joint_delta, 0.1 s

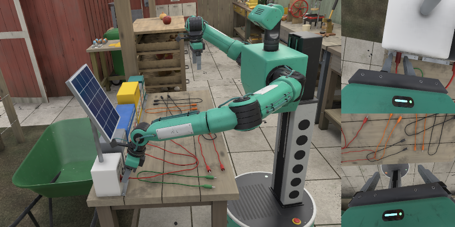R joints 123 40 -87 120 -56 98 -97, 403 -132 1171, 0 0 -100, 0 -100 0, 110. L joints 98 44 -113 65 96 -52 14, 810 412 908, 42 -5 -90, -13 -99 -1, 30. Torso joints 584. Base. Camera 687 1337 1610, -7 -90 -44, -99 12 -8

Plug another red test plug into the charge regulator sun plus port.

L508507499517494495510500 B500500500
